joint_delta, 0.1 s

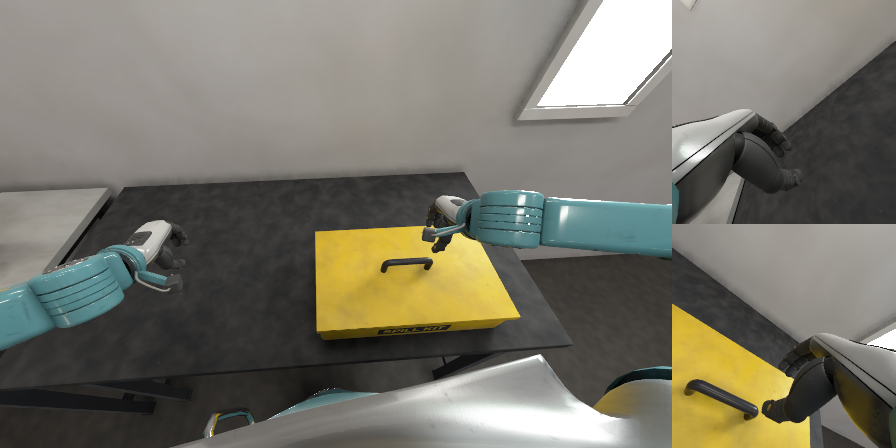R joints 61 73 -77 142 30 -85 91, 384 -289 212, 6 0 -100, 95 -32 6, 50, tips 15 14 124, 22 79 125, 4 79 125. L joints 61 67 -84 130 10 -64 83, 462 257 194, 29 0 -96, -96 0 -29, 31, tips 15 -24 124, 21 -70 125, 4 -70 125. Torso joints 403. Base. Head -11 50. Camera 114 -15 635, 62 -13 -77, -20 -98 0

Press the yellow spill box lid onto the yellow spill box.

R506515508499516511489501t500500500i500500500m500500500 L500500500500500499500501t500500500i500501499m500500500 B500500500
